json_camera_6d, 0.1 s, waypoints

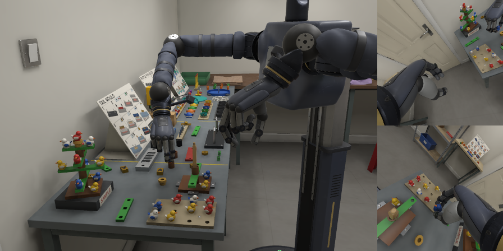R -64 103 1063, 4 95 32, 10 31 -95, 15, tips 15 30 124, 23 60 125, 6 60 125, -10 43 56, -22 42 51. L 118 28 683, 4 95 31, 100 -4 -1, 28, tips 14 -25 125, 23 -68 125, 6 -68 125, -10 -40 66, -21 -39 60. Base. Camera 1374, -3 -95 -31
{"right": {"position": [-0.064, 0.103, 1.063], "rotation": [0.994, -0.072, 0.079, 0.098, 0.312, -0.945], "gripper": 0.015, "thumb": [0.015, 0.030, 0.124], "index": [0.023, 0.060, 0.125], "middle": [0.006, 0.060, 0.125], "ring": [-0.010, 0.043, 0.056], "little": [-0.022, 0.042, 0.051]}, "left": {"position": [0.118, 0.028, 0.683], "rotation": [-0.005, -0.314, 0.949, 0.999, -0.036, -0.006], "gripper": 0.028, "thumb": [0.014, -0.025, 0.125], "index": [0.023, -0.068, 0.125], "middle": [0.006, -0.068, 0.125], "ring": [-0.010, -0.040, 0.066], "little": [-0.021, -0.039, 0.060]}, "base": [0.000, 0.000, 0.000]}

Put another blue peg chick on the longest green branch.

{"right": {"position": [-0.056, 0.066, 1.098], "rotation": [0.940, -0.154, 0.306, 0.339, 0.289, -0.895], "gripper": 0.000, "thumb": [0.015, 0.042, 0.121], "index": [0.022, 0.055, 0.124], "middle": [0.006, 0.056, 0.123], "ring": [-0.010, 0.043, 0.055], "little": [-0.021, 0.041, 0.052]}, "left": {"position": [0.119, 0.028, 0.682], "rotation": [-0.006, -0.314, 0.949, 0.999, -0.039, -0.007], "gripper": 0.028, "thumb": [0.015, -0.025, 0.125], "index": [0.024, -0.068, 0.126], "middle": [0.006, -0.067, 0.125], "ring": [-0.010, -0.040, 0.066], "little": [-0.021, -0.039, 0.058]}, "base": [-0.001, 0.000, 0.000]}
